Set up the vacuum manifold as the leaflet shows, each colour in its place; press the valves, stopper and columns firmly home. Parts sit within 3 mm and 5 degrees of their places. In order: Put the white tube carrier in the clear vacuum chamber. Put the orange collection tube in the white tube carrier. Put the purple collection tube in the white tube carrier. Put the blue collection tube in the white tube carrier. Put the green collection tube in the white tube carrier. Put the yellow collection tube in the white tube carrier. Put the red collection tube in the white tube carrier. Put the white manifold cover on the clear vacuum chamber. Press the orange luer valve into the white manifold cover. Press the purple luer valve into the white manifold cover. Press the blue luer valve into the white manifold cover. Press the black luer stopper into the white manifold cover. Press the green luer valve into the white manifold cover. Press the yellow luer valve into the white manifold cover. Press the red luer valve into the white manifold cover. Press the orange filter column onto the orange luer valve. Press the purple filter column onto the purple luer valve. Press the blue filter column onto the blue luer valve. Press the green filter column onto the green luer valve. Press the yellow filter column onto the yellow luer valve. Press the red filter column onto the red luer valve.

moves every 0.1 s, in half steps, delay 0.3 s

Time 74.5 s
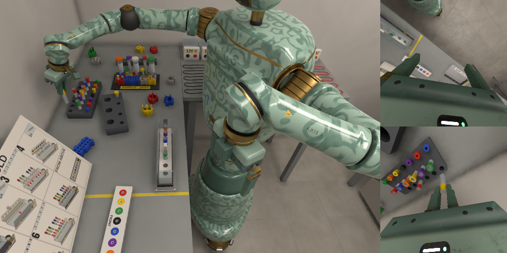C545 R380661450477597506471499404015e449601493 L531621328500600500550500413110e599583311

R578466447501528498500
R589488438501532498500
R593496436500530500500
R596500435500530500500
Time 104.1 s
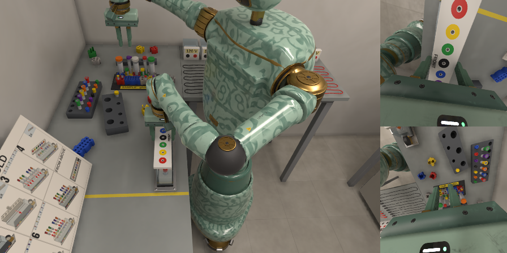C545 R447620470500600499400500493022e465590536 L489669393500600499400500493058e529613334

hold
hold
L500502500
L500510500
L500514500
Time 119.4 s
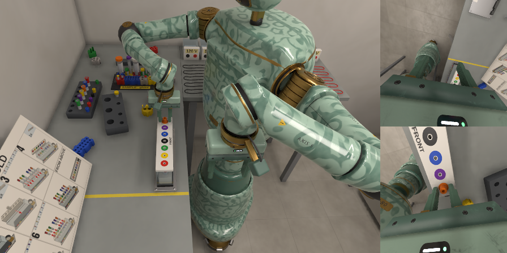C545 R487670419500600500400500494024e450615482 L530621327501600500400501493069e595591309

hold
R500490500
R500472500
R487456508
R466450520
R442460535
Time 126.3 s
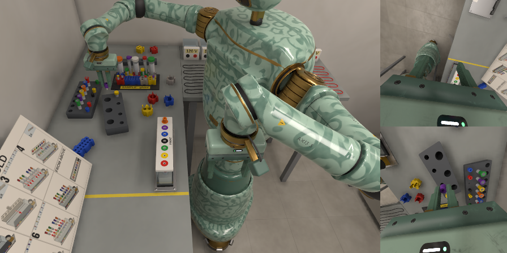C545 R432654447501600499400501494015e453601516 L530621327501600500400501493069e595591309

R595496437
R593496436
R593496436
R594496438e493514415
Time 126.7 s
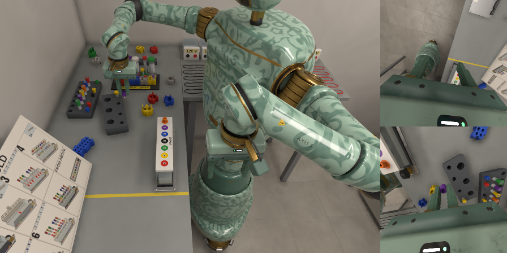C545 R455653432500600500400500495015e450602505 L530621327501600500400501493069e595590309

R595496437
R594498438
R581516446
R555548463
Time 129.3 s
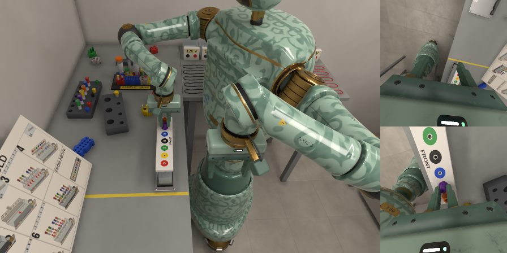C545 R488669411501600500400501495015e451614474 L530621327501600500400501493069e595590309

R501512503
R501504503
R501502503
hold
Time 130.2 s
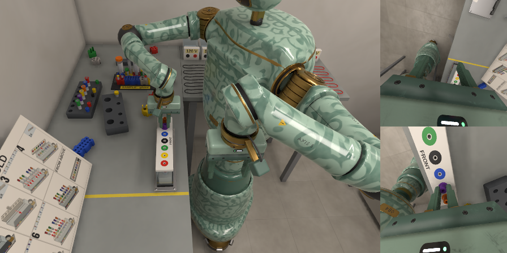C545 R488669411501600500400501495015e451615474 L530621327501600500400501493069e595590309

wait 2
R500490500
R500474500
R488460506
R470450516
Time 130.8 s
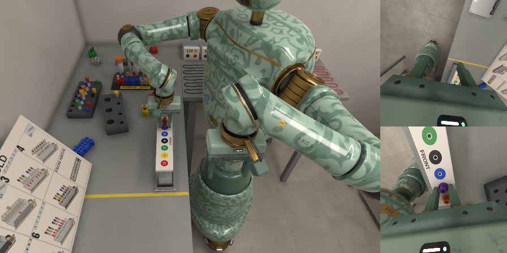C545 R488670411501600500400501495023e451614474 L530621327501600500400501493069e595590309

R443458529e491474548
R421480540
R409496544
R404502548
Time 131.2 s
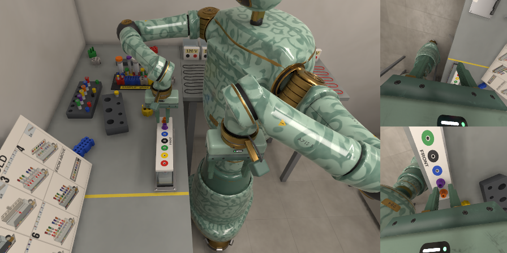C545 R483661413501600499400501495023e449609480 L530621326501600501400501493069e595591309

R405502549
R405502546
R405502546
R404500548
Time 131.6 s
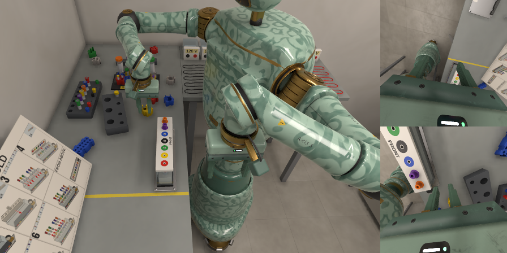C545 R464660422501600499400501495023e449606496 L530621327501600501400501493069e595591309

R405500546
R407502547502498501500
R407502547
R405500546
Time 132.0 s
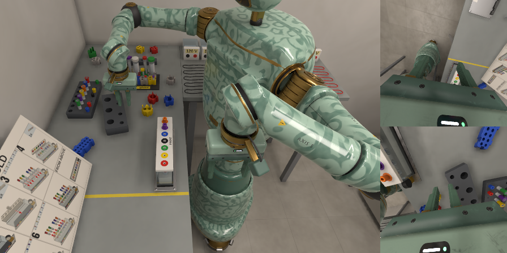C545 R443660432502600499400501495023e450604505 L530621327501600501400501493069e595591309

R405500546
R408502546
R410510545
R413526542
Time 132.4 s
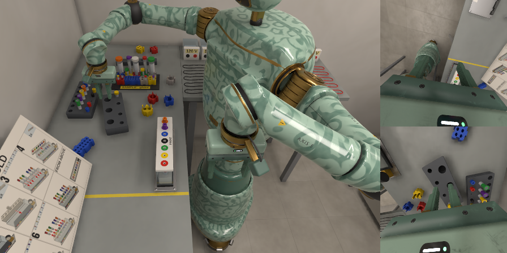C545 R422660441502600499400502494023e451603508 L530621327501600500400501493069e595591309

R431546533500500500500
R459568520
R482568509
R496550499
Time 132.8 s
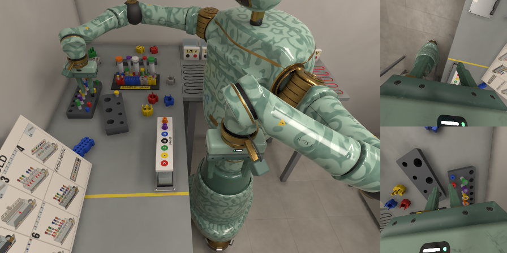C545 R403664450502600498400502494023e450605505 L530621327501600500400501493069e595591309

R501528498
hold
hold
hold
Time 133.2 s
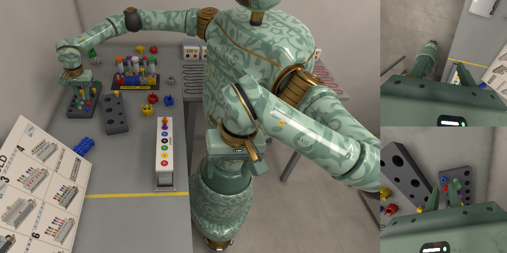C545 R399677452502600499400502494023e450611502 L530621327501600500400501493069e595591309

R500500500
hold
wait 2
R503514499
R503532499499500502500
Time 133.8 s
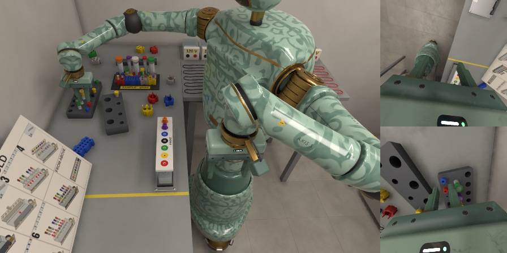C545 R399677452502600498400501494023e450611502 L530621327501600500400501493069e595591309

R501546498
R500548500
R501542498
R502530501
R502514501
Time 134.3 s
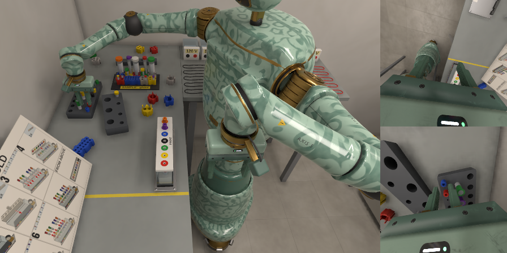C545 R399685451501600498400501494023e450615501 L530621327501600500400501493069e595591309

hold
hold
R500500500500500500477
hold
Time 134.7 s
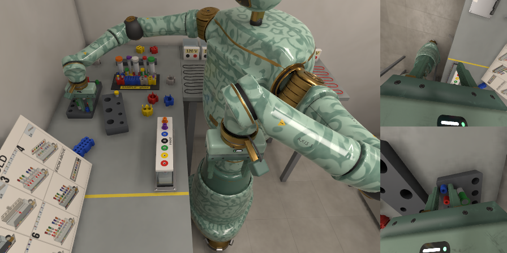C545 R399690451501600498400501494023e451618501 L530621327501600500400501493069e595591309

hold
hold
hold
hold
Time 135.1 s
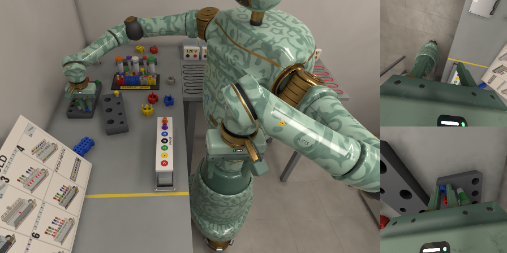C545 R399690451501600498400501494015e451618500 L530621327501600500400501493069e595591309

R500496500
R500480500
R502462501
R502440501
R500420500
R500410500
R504410498
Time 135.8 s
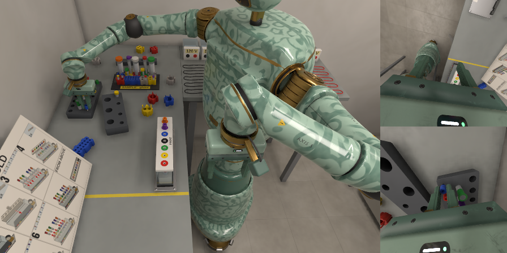C545 R399683451501600498400501494015e450614502 L530621327501600500400501493069e595591309

R520410489
R539416478
R564438464
R583466450
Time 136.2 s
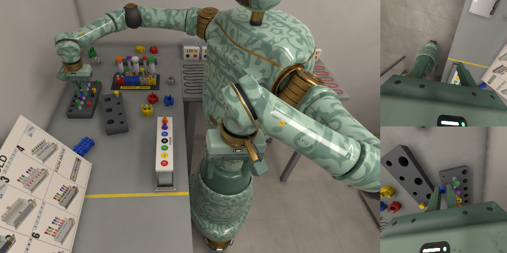C545 R401664450501600498400500494015e450604505 L530621327501600500400501493069e595591309

R592488447
R596494445e499508497
R596496445
R595496444
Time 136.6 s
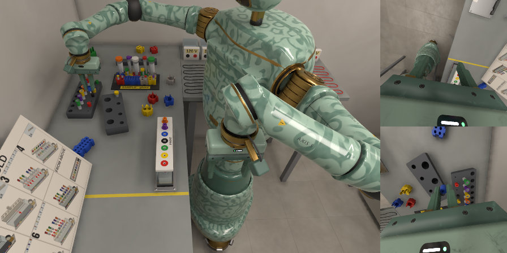C545 R417655442500600499400500494015e451600507 L530621327501600501400501493069e595591309

R596498445
R598496443
R598496443
R598496443
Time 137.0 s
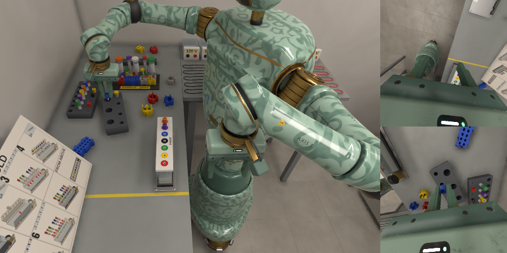C545 R437654431501600499400501494015e450601503 L530621327501600501400501493069e595590309

R596494445
R596494445500502500500
R594496446
R596496445
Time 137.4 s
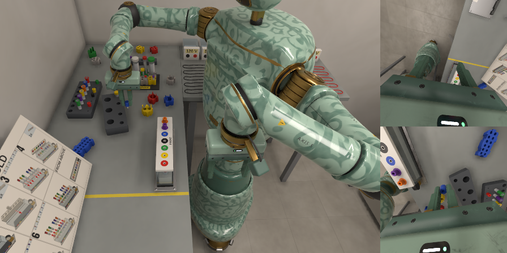C545 R458653419501600499400501494015e449602492 L530621327501600500400501493069e595590309

R594498446
R591506449
R567532463
R540556477e511548464
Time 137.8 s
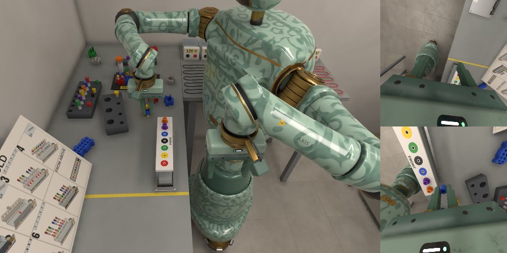C545 R481653407500600500400500495015e450602475 L530621327501600500400501493069e595590309

R516556491
R504538501
R501518503
hold
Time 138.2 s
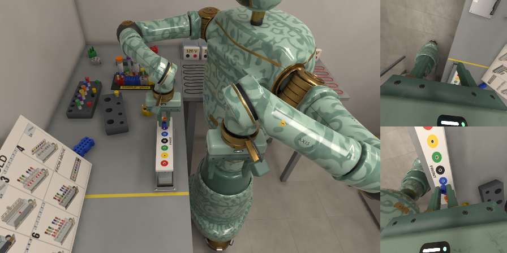C545 R489662402501600500400501495015e453610466 L530621327501600500400501493069e595591309

R500500500
hold
hold
hold
